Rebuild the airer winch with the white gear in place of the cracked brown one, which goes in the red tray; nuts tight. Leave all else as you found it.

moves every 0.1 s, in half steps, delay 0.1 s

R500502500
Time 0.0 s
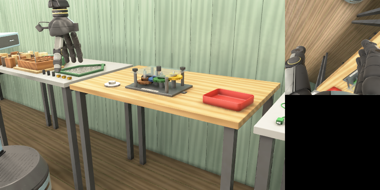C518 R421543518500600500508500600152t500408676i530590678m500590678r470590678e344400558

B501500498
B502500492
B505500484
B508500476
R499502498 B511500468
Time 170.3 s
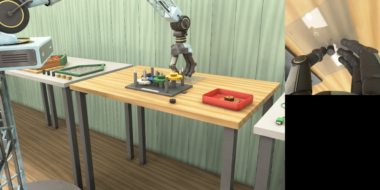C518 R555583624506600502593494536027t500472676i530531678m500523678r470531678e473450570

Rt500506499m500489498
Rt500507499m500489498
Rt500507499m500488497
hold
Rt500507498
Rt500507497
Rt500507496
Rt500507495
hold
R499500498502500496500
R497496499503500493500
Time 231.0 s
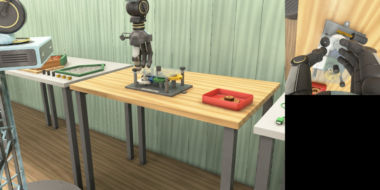C518 R496562580503600507536493593035t500469676i530527678m500528678r470528678e447397532

R457502489
R471502495t500502500
hold
Rt500501500
hold
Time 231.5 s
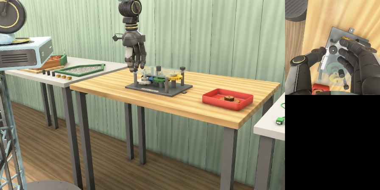C518 R489562578503600506536493593035t500470676i530527678m500528678r470528678e444395532

hold
R500508500t500502500i500498500m500498500r500498500
R499514498t500506500i500495500m500494500r500495500
R499512498t500509500i500492500m500491500r500491500
R500506500500502500500t500506500i500494500m500498500r500490500
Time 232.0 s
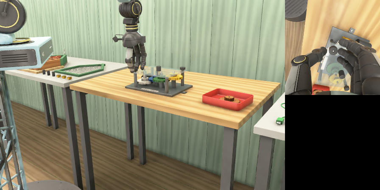C518 R489563578503600506536493593028t500474676i530523678m500525679r470523678e445396533

Rt500506500i500495500m500500499r500495500
R499504498500502500500t500505500i500495500r500496500
R499504498500504500500t500510496i500496498m500491497r500496498
R500502500500506500500t500519491i500492496m500485496r500491496
R500502500500510500500t500519491i500492496m500483495r500491496
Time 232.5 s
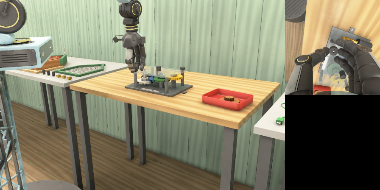C518 R489563578503600506539493592021t500481675i530515676m500525678r470514676e445396533

R499502503500520500500t500513495i500496499m500486497r500496499
R499502503500542500500t500511496i500500501
R499502503500562500500t500513495i500500501m500484496
R498502504500572500500t500516493i500498499m500483495r500498499
R498502504499576498500t500517492i500497499m500482495
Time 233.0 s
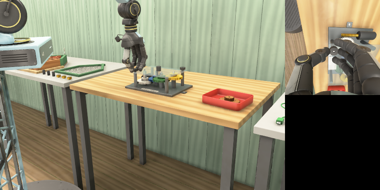C518 R488563578505600505572493569020t500481675i530511675m500525679r470510675e441395539

R499502503497576499500t500519492i500496499m500481495r500496499
R500502504498576501500m500481494r500497499
R502502503500576500500
R502502503500576500500t500517493
R502502503499576498500t500515494i500501501m500481495r500501501
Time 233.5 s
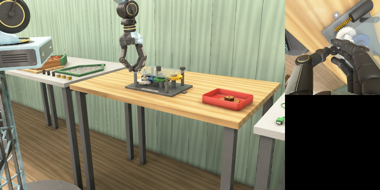C518 R488563579507600501599493510020t500482675i530507674m500526679r470506674e434395551

R503502505499576498500t500511496i500504501m500485496r500503502
R502502503499576498500t500511496m500486496r500504502
R504502502500578500500t500509497i500504501m500485496r500504501
R504502502500578500500
R505502504500578500500t500510496i500501500m500484495r500501500
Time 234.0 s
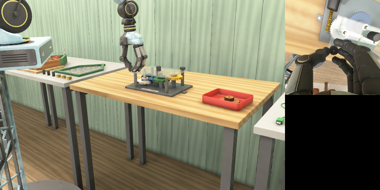C518 R488563579506600497584493447021t500481676i530512676m500525679r470511676e427397562

R507504507499576498500t500511495r500499500
R509504506499572498500i500499500
R506502501500546500500t500513495m500485495
R504502500500520500500t500513495i500498500m500484495r500499500
hold
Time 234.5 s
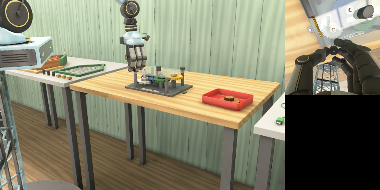C518 R489563580504600494551493414020t500481675i530511676m500525679r470510676e423400569

R502502499
R500502500
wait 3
R502502499t500510496m500486496
R503502498500500500500t500504499m500494499
Rt500499500m500501500
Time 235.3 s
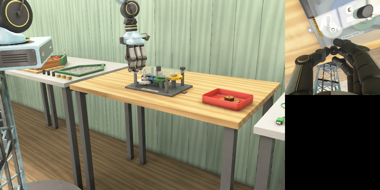C518 R489563580504600494551493415021t500481676i530510675m500525680r470509676e423400569

Ri500501500r500501500
Ri500502500m500501500r500502500
R501504497500500500500t500500499m500501500
Rt500499499i500503500m500502499r500503500
R500500500t500494500i500509501m500505500r500508501
R500486500504500502500t500489500i500514502m500507499r500515502
R499468498508500505500t500486500i500517502m500509499r500518502
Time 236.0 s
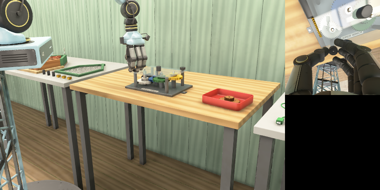C518 R489563580504600494551493414028t500477675i530514676m500528679r470513676e423400569

R491448489509500506500t500487500i500516501m500510499r500517501
R479436482508500505500t500488500i500515501m500510499r500515500
R458430472t500491501i500512501m500508500r500512501
R442428461t500494500m500504500r500507500
R433428455m500501500r500504500
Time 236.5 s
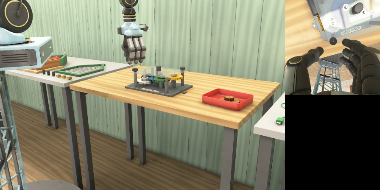C518 R483548576501600500551499414060t500459676i530538678m500542678r470538678e413387553

R437432457m500499500
R450448466m500498500
R465464475
R482484488
R495496496
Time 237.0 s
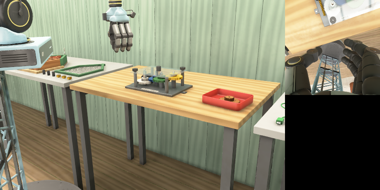C518 R470534567501600500551500414061t500457676i530540678m500541678r470541678e400378538

R500502500
hold
hold
hold
hold
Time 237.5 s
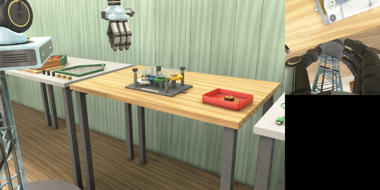C518 R470533567501600500551499414061t500457676i530540678m500541678r470541678e400378538

hold
hold
hold
hold
hold
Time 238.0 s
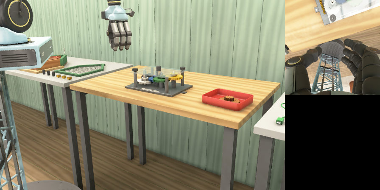C518 R470533567501600500551499414061t500457676i530540678m500541678r470541678e400378538

hold
hold
hold
hold
hold
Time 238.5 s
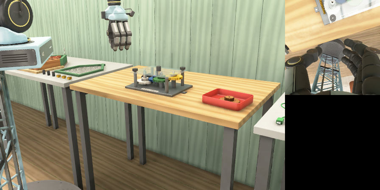C518 R470533567501600500551499414061t500457676i530540678m500541678r470541678e400378538

done
